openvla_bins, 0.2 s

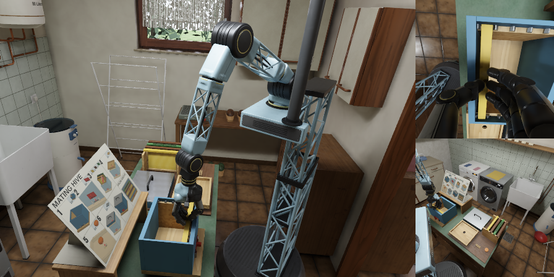R -85 332 1111, -5 90 44, -100 -8 3, 2, tips 0 -12 175, 30 13 178, 0 13 178, -30 13 178. Camera 1012, 6 -89 -45

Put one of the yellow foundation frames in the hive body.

128 128 128 130 129 127 15 128 126 129 128 128 128 128 128 128 128 129 128
